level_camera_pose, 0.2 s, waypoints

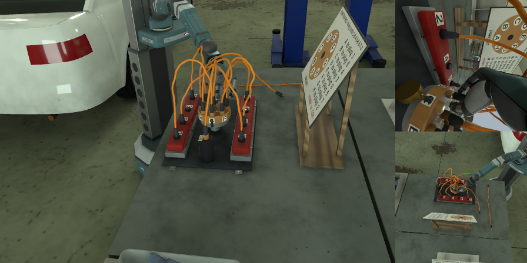R 56 673 1279, -28 61 -74, 94 1 -35, 14, tips 15 26 125, 15 68 125, 6 43 74. Base. Camera 1660, -4 55 84, 100 7 0
R514668570472561426594501465014t500500500i500500500m500500500 B500500500

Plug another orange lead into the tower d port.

R514668570472560425594500465006t500506500i500495500 B499500500
